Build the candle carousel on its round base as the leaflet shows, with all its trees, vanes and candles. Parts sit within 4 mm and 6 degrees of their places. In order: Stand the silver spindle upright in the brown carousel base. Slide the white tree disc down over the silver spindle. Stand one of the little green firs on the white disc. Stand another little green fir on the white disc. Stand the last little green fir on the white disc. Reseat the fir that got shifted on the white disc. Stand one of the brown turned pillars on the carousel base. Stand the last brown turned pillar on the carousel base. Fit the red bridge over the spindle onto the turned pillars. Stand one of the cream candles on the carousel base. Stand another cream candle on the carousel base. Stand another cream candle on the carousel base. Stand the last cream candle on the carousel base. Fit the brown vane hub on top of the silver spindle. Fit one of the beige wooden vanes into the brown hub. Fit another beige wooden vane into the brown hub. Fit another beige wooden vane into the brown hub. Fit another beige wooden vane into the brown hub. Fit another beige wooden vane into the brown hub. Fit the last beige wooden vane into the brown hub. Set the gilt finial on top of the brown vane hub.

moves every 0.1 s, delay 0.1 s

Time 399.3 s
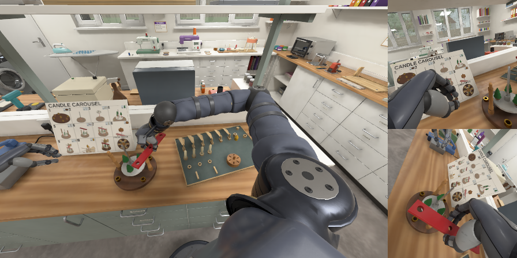C543 R453607337501600500409501542025t515526625i524566625m506566625r490543556l478542551e554559351 L367605322553578534501540408005t515463625i521443626m504443626r488443622l472440609e381582217 E459543

R482490501500519500500
R483491500500519500500e468493502
R483491500500518500500
R482490501501518500500
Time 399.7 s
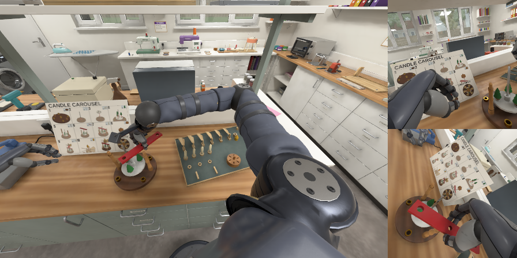C543 R446603337501600500424500565025t515526625i524566625m506566625r490543556l478542551e541558352 L367606322553578534500540408005t515463625i521443626m504443626r488443622l472440609e381582217 E459543

R482491500501518500500
R483490500500519500500
R483490501500519500500
R482490501500518500500
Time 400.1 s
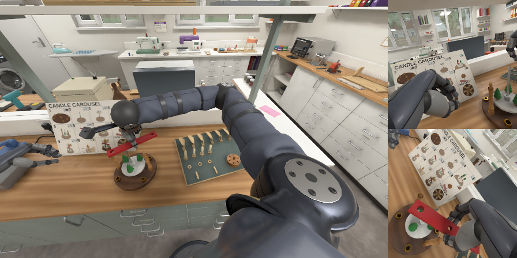C543 R438599338501600500445500584025t515526625i524566625m506566625r490543555l478542551e527556351 L367606322553578534501540408005t515463625i521443626m504443626r488443622l472440609e381582217 E459543

R483491500501518500500
R484492500501518500500
R484494501500518500500
R486497501500519500500e473492489 Le500499500
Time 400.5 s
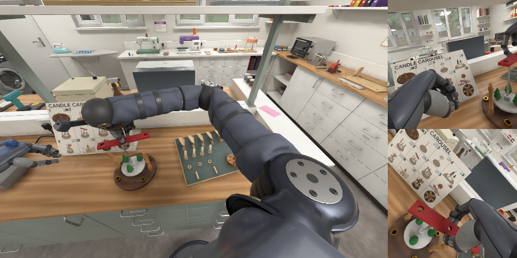C543 R430595338501600500470500595025t515526625i524566625m506566625r490543556l478542551e513554348 L367606322553578534501540408005t515463625i521443626m504443626r488443622l472440609e381582217 E459543

R489500501500519500500e477487490
R491504500501518500500e480486490
R494509500501514500500e483489491
R496513500500508500500e489493494
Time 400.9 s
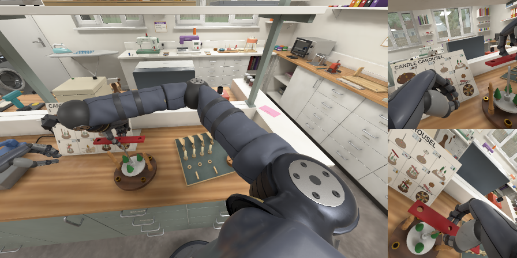C543 R426596338501600500497500600025t515526625i524566625m506566625r490543555l478542551e502550343 L367606322553578534501540408005t515463625i521443626m504443626r488443622l472440609e381582217 E459543

R498512501e497495498
R500507501
hold
hold
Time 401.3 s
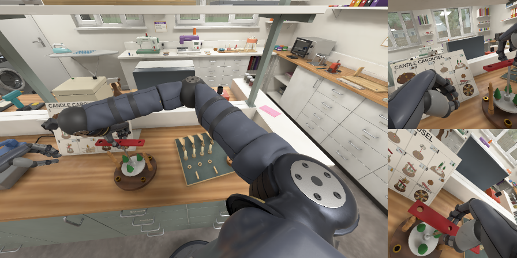C543 R425600338501600500501500600025t515526625i524566625m506566625r490543555l478542551e500548342 L367606322553578534501540408005t515463625i521443626m504443626r488443622l472440609e381582217 E459543

hold
R500501499
R500504499501501499500
R500506500
R500506500
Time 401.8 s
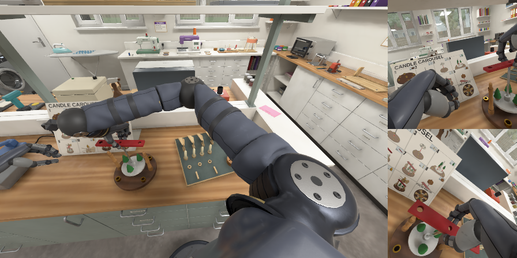C543 R425601338502600501502499600025t515526625i524566625m506566625r490543556l478542551e499548342 L367606322553578534501540408005t515463625i521443626m504443626r488443622l472440609e381582217 E459543

R500505500
R501505500
R501505500
R500506500
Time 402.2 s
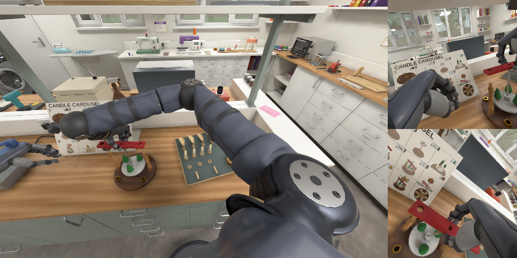C543 R425604338502600501502499600025t515526625i524566625m506566625r490543556l478542551e499549342 L367606322553578534501540408005t515463625i521443626m504443626r488443622l472440609e381582217 E459543

R500506500
R500505499
R500505499
R500506500
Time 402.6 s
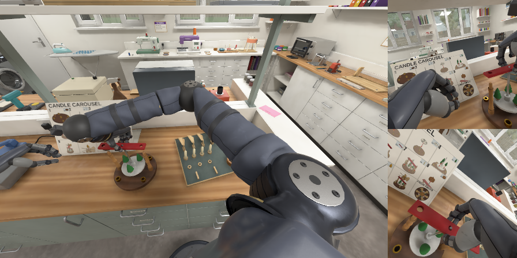C543 R425606338502600501502499600025t515526625i524566625m506566625r490543556l478542551e499551342 L367606322553578534501540408005t515463625i521443626m504443626r488443622l472440609e381582217 E459543

R500506500
R500506500
R500505500
R500505500
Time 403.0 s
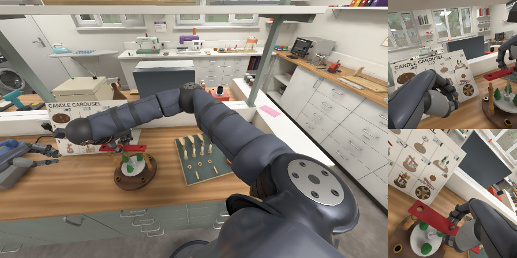C543 R425609338502600501502499600025t515526625i524566625m506566625r490543556l478542551e498552341 L367606322553578534501540408005t515463625i521443626m504443626r488443622l472440609e381582217 E459543

R500505500
R500505500
R500506500
R500506499
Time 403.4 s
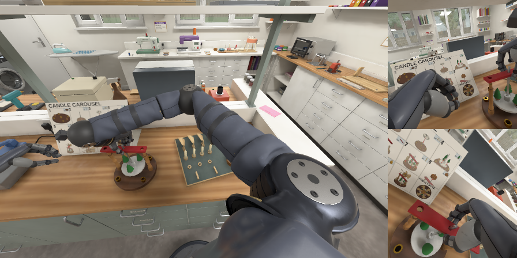C543 R424611338502600501502499600025t515526625i524566625m506566625r490543555l478542551e498554341 L367606322553578534501540408005t515463625i521443626m504443626r488443622l472440609e381582217 E459543

R500506499
R500505500
R501505500
R501505500
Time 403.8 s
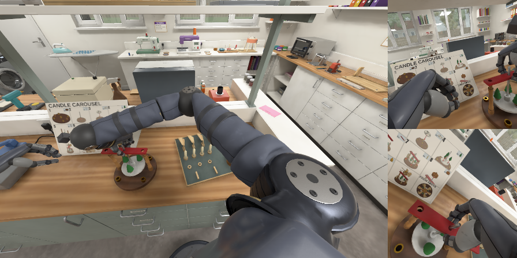C543 R424614338502600501502499600025t515526625i524566625m506566625r490543555l478542551e498555341 L367606322553578534501540408005t515463625i521443626m504443626r488443622l472440609e381582217 E459543

R500506500
R500506500
R500506500e498498499
R500505500e498499499
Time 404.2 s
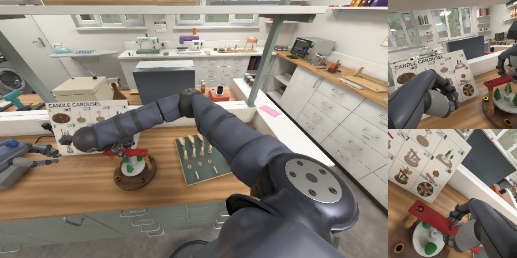C543 R424616338502600501502499600025t515526625i524566625m506566625r490543555l478542551e498557341 L367606322553578534501540408005t515463625i521443626m504443626r488443622l472440609e381582217 E459543

R500505500
R501506500
R501505500
R500504500
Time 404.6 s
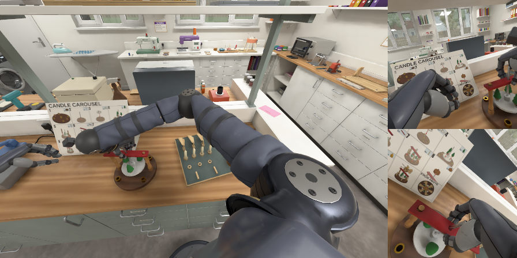C543 R425619338502600501502499600025t515526625i524566625m506566625r490543555l478542551e498557341 L367606322553578534501540408005t515463625i521443626m504443626r488443622l472440609e381582217 E459543

hold
hold
Rt502516495i499492498m499493497
R500500500500499500500t501507498i500497499m500497499
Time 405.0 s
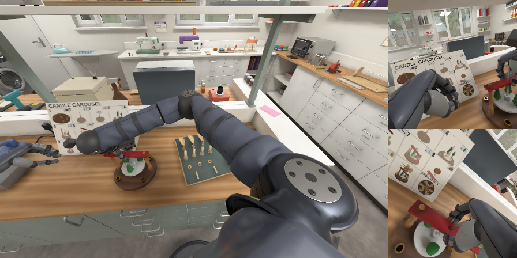C543 R424620338502600501502499600025t515526625i524566625m506566625r490543555l478542551e498558341 L367606322553578534501540409005t515463625i521443626m504443626r488443622l472440609e381582217 E459543

Rt500499500i500501500m500501500
R501500500t500498500i500502500m500502500
Rt500497500i500503500m500503500
Rt500496500i500504500m500504500
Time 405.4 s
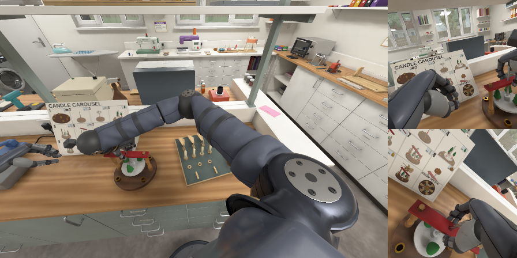C543 R424620338502600501501499600029t515524625i524568625m506568625r490543555l478542551e498558341 L367606322553578534501540409005t515463625i521443626m504443626r488443622l472440609e381582217 E459543

Rt500495500i500506500m500506500r500498504l500499503
R500500500
Rt500498500r500498507l501498506
R501498500t500501500
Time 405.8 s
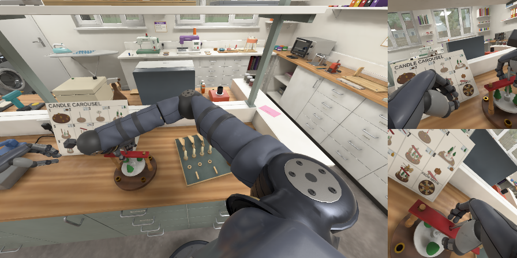C543 R425620338502600501501499600040t515519624i524574625m506574625r490541559l478541554e498558341 L367606322553578534501540408005t515463625i521443626m504443626r488443622l472440609e381582217 E459543

R504489501500499500500t500501500l500500503
R510479502500498499500r500500502l500500502
R523474506501496497500r500500502l500500502
R537475510501493495500r500500502e532481515 Le500499500
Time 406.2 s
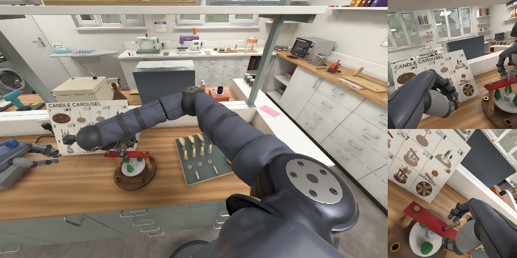C543 R428614339503600501499499600039t515520624i524574625m506574625r490541564l478540558e500556342 L367606322553577534501540408005t515463625i521443626m504443626r488443622l472440609e381582217 E459543

R546486512501492494500r500500502e542485517
R550499513500492493500e544494515
R549510513500492493500e544498512
R547516513501492493500
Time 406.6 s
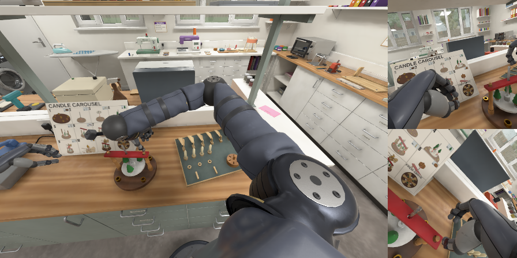C543 R448610345511599503487498599039t515520624i524574625m506574625r490541566l478540559e516550349 L367606322553578534500540408005t515463625i521443626m504443626r488443622l472440609e381582217 E459543

R547519512501492494500
R547520512501492494500
R548520512501492494500
R548519512501492494500e544502498
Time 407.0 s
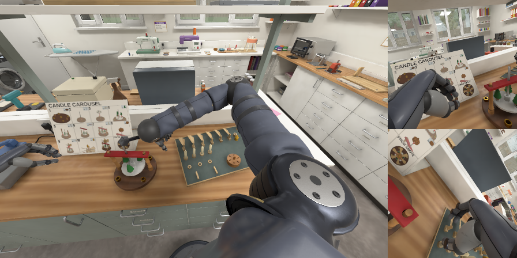C543 R469618350520598507475498597039t515520624i524574625m506574625r490541566l478540559e536552352 L367605322553578534501540408005t515463625i521443626m504443626r488443622l472440609e381582217 E459543

R545521512501492493500
R539523510501493494500
R526523506500495496500
R512520503500497497500
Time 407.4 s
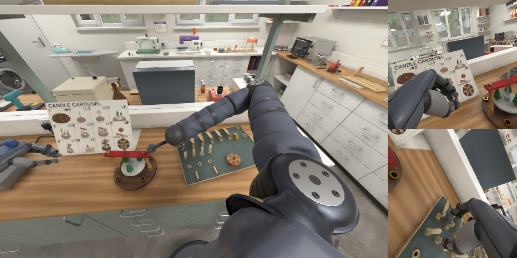C543 R487627355527596511464499593039t515520624i524574625m506574625r490541566l478540559e554554351 L367605322553578534501540408005t515463625i521443626m504443626r488443622l472440609e381582217 E459543

R503512501
hold
hold
hold
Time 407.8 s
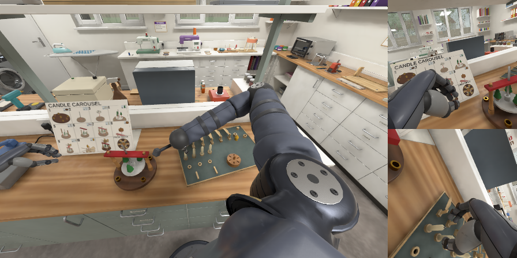C543 R489631355529595512462500593039t515520624i524574625m506574625r490541566l478540559e557556351 L367605322553578534501540408005t515463625i521443626m504443626r488443622l472440609e381582217 E459543

R500508501t500505500i500495500m500496500
R500516502m500495500
R500519501t500505500i500495500m500495500
R500517500t500504500i500495500m500495500e495504501
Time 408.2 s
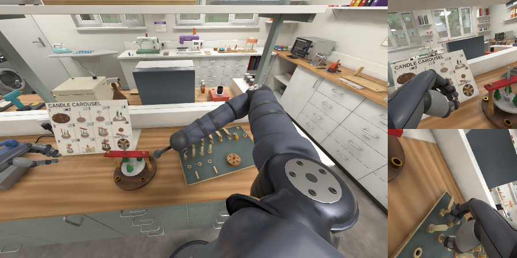C543 R488636356529595511462500593031t515524624i524570625m506570625r490541566l478540559e556557351 L367605322553578534501540408005t515463625i521443626m504443626r488443622l472440609e381582217 E459543

R500512500t500504500i500495500m500495500
R500508500t500504500i500494500m500495500
Rt500505500i500494500m500495500
Rt500505500i500494500m500495500
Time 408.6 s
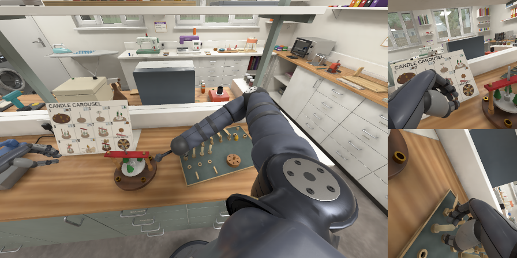C543 R489641356529595511462500593020t515528625i524563626m506564625r490541566l478540559e554560351 L367606322553578534501540409005t515463625i521443626m504443626r488443622l472440609e381582217 E459543

Rt500504500i500494500m500495500
Rt499505500i500494500m500495500
Rt499505500i500494500m500495500
Rt500500499i499499500m500495500
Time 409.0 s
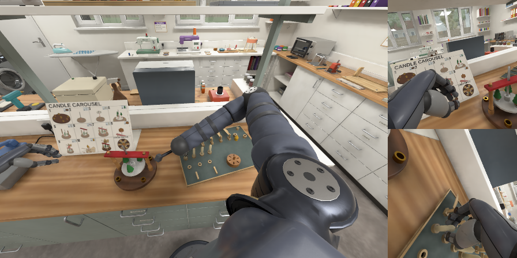C543 R488641356529595512462500593009t515533625i524557626m506558625r490541566l478540559e554560351 L367606322553578534501540408005t515463625i521443626m504443626r488443622l472440609e381582217 E459543

Rt500499499m500495500
Rt501504499i499496499m500499499
Rt500510498i499494498m500500499r500500499
Rt501512498i499493498m500499499r500500497l501500498
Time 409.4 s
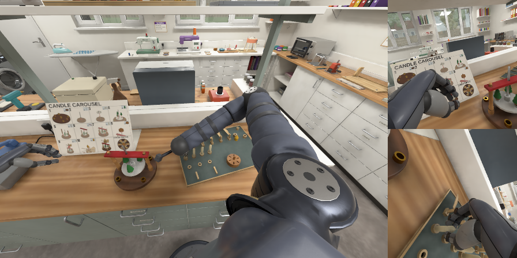C543 R488641356529595512462500593008t515532625i524556626m506555625r490541566l478540559e554560351 L367606322553578534500540408005t515463625i521443626m504443626r488443622l472440609e381582217 E459543

R500498499m500497499
R500495500t501509498r500500497l501500497
R500489500m500496498r500500497
R500484500l500500498
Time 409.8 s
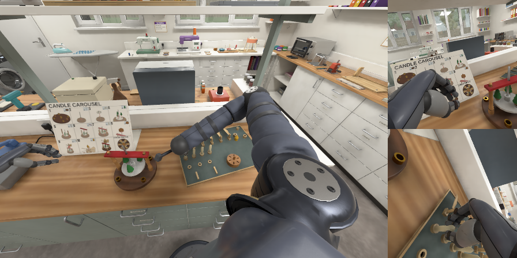C543 R488640356529595511462500593006t514534625i524556626m506555626r490540563l479540557e554560351 L367606322553578534501540408005t515463625i521443626m504443626r488443622l472440609e381582217 E459543

R500481500t501509497r500500497l500500498
R500481499l500501498
R500488500t502510497r500501497l500501498
R500496500l500501498
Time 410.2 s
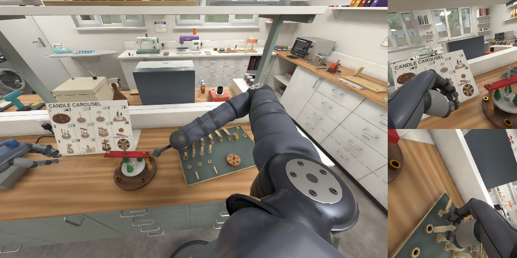C543 R488632356529595512462500593006t514534625i524556626m507555625r490540560l479540554e556557351 L367606322553578534501540409005t515463625i521443626m504443626r488443622l472440609e381582217 E459543

hold
Rr500501498l500501498
R500498500500499500500
R499487499500496500500
R498474498500493500500e510486498 Le500500501
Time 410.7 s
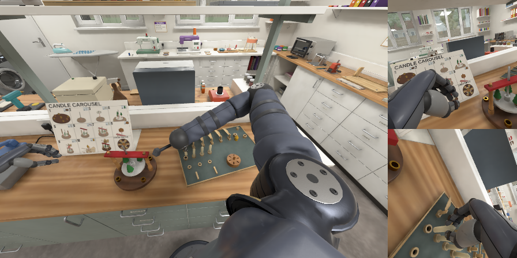C543 R488631356529595512462500592006t514534625i524556626m507555625r490542557l478542551e557556350 L367606322553578534501540408005t515463625i521443626m504443626r488443622l472440609e381582217 E459543

R493461496500489501500e512480497
R486453493499484501500
R476454489499482500500
R467460485499482500500
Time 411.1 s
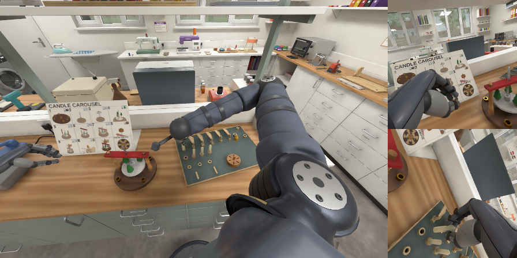C543 R485616354525595516447500585006t514534625i524556626m507555625r490542556l478542551e561549349 L367606322553578534500540408005t515463625i521443626m504443626r488443622l472440609e381582217 E459543

R459470482500482500500
R454477481500483500500e467484505
R451481480499484501500e461484503
R451483479499485501500e462487502
